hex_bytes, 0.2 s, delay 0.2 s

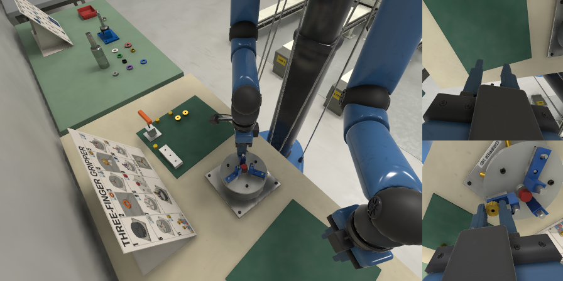R 72 632 411, 0 100 0, 0 0 -100, 24. L 247 540 90, 0 100 0, -26 0 97, 35. Base. Camera 763, -4 82 57, 100 5 0

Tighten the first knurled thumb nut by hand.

8008008007F77FFD4AD61800800800800800800A1E800800800
